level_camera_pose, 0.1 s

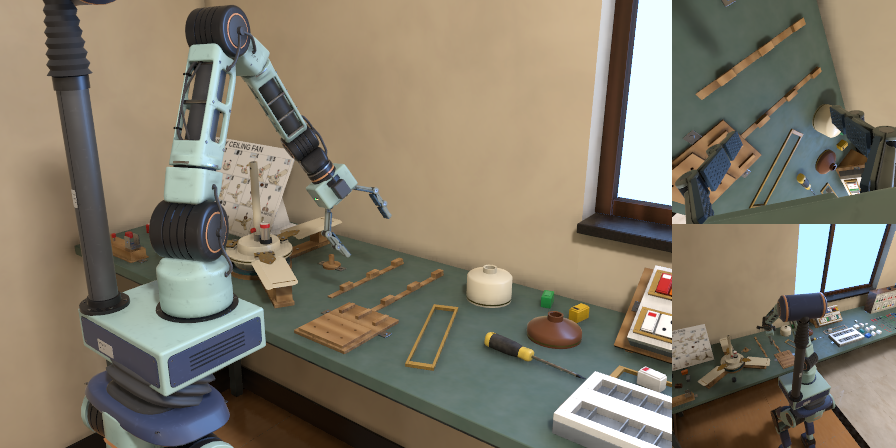R 59 527 1500, 53 84 11, 72 -52 46, 128. Base. Camera 689, -1 31 95, 100 3 0
R515632625553584511572448546128 B500500500

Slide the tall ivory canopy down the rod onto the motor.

R527632622552585510583447520128
